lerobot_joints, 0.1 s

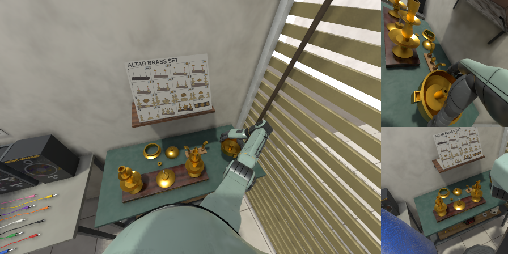R joints 50 47 47 37 -95 -90, 586 -410 174, 0 0 -100, 73 69 0, 115, tips 19 -23 142, 28 133 145, 6 133 147, -16 128 145. Torso joints 756. Base. Head -12 46. Camera 110 -18 936, 67 -15 -72, -21 -98 0
{"j1.pos": 49.8, "j2.pos": 47.0, "j3.pos": 46.5, "j4.pos": 37.0, "j5.pos": -94.9, "j6.pos": -90.3, "grip.pos": 100, "thumb_x.pos": 19.5, "thumb_y.pos": -22.8, "thumb_z.pos": 142.4, "index_x.pos": 27.9, "index_y.pos": 133.3, "index_z.pos": 144.7, "middle_x.pos": 5.6, "middle_y.pos": 133.5, "middle_z.pos": 146.6, "ring_x.pos": -15.7, "ring_y.pos": 127.7, "ring_z.pos": 144.8, "t1.pos": 755.6, "forward.pos": 0.0, "left.pos": 0.0, "turn_left.pos": 0.0, "pan.pos": -12.3, "tilt.pos": 46.4}

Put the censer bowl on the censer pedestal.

{"j1.pos": 49.8, "j2.pos": 46.9, "j3.pos": 47.5, "j4.pos": 37.1, "j5.pos": -95.4, "j6.pos": -89.9, "grip.pos": 100, "thumb_x.pos": 16.5, "thumb_y.pos": 2.2, "thumb_z.pos": 147.4, "index_x.pos": 25.9, "index_y.pos": 108.3, "index_z.pos": 150.7, "middle_x.pos": 6.1, "middle_y.pos": 117.0, "middle_z.pos": 149.2, "ring_x.pos": -14.6, "ring_y.pos": 121.0, "ring_z.pos": 146.5, "t1.pos": 755.7, "forward.pos": 0.0, "left.pos": 0.0, "turn_left.pos": 0.0, "pan.pos": -12.3, "tilt.pos": 46.4}
